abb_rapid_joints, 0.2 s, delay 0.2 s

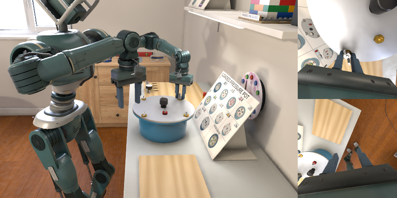R joints 103 46 -85 102 -78 102 88, 444 -202 294, 0 0 -100, -51 -86 0, 58. L joints 92 48 -97 90 -89 84 -55, 509 264 149, 0 0 -100, -99 12 0, 23. Torso joints 467. Base. Camera 787 -902 635, -33 86 -39, 93 37 1
T_ROB_R: MoveAbsJ [103.2,46.4,-85.0,102.4,-77.6,102.1,88.2], vmax, fine, tool0;
T_ROB_R: g_MoveTo 57.7;
T_ROB_L: MoveAbsJ [92.0,48.1,-97.3,89.8,-88.9,84.2,-55.4], vmax, fine, tool0;
T_ROB_L: g_MoveTo 22.9;
Set_torso [466.6];
Set_base [0.0,0.0,0.0];

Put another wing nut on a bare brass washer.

T_ROB_L: MoveAbsJ [92.1,47.8,-97.4,89.4,-88.7,84.6,-56.2], vmax, fine, tool0;
T_ROB_L: g_MoveTo 33.6;
Set_base [-0.1,0.0,0.0];
